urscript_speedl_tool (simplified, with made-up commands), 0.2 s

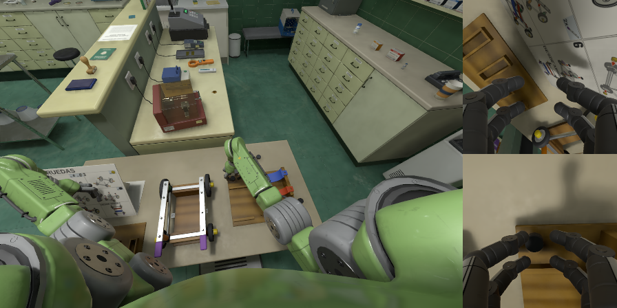R 16 745 361, 0 100 1, 99 0 13, 24, tips 18 -21 147, 18 20 147, -18 20 147, -18 -20 147. L -561 619 176, 14 99 -6, 42 0 91, 38, tips 18 27 146, 18 -27 146, -18 -27 146, -18 27 147. Base. Head -8 56. Camera 787, 0 83 56, 100 0 0

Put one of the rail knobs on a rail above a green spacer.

right: speedl(in_tool([-0.010, -0.029, 0.053, 0.00, -0.04, 0.00]), a=5)
right: rq_move(204)
right: set_thumb([0.000, 0.000, 0.000])
right: set_index([0.000, 0.000, 0.000])
right: set_middle([0.000, 0.000, 0.000])
right: set_ring([0.000, 0.000, 0.000])
left: speedl(in_tool([0.000, 0.000, 0.000, 0.00, 0.00, 0.00]), a=5)
left: rq_move(176)
left: set_thumb([0.000, 0.000, 0.000])
left: set_index([0.000, 0.000, 0.000])
left: set_middle([0.000, 0.000, 0.000])
left: set_ring([0.000, 0.000, 0.000])
set_base([0.000, 0.000, 0.00])
set_head([0.00, 0.00])
